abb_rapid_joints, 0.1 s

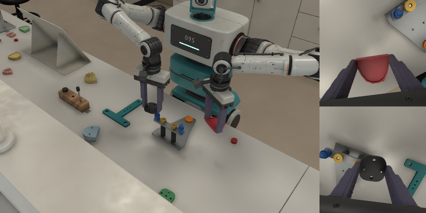R joints 116 10 -104 96 -65 79 -112, 400 15 177, 1 1 -100, 22 -98 -1, 55. L joints 136 63 -124 133 110 -83 38, 319 250 170, 0 0 -100, -42 -91 0, 71. Torso joints 388. Base. Camera 1139 672 966, -60 -50 -62, -65 76 1
T_ROB_R: MoveAbsJ [115.9,10.1,-104.0,95.8,-65.4,78.6,-112.2], vmax, fine, tool0;
T_ROB_R: g_MoveTo 54.8;
T_ROB_L: MoveAbsJ [135.8,62.7,-123.6,133.2,109.8,-83.0,38.3], vmax, fine, tool0;
T_ROB_L: g_MoveTo 71.1;
Set_torso [388.3];
Set_base [0.0,0.0,0.0];

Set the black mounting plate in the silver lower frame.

T_ROB_R: MoveAbsJ [115.2,11.1,-101.1,102.6,-66.5,79.2,-128.5], vmax, fine, tool0;
T_ROB_R: g_MoveTo 44.8;
T_ROB_L: MoveAbsJ [136.0,62.7,-123.5,133.2,110.0,-83.2,38.2], vmax, fine, tool0;
T_ROB_L: g_MoveTo 68.2;
Set_torso [387.1];
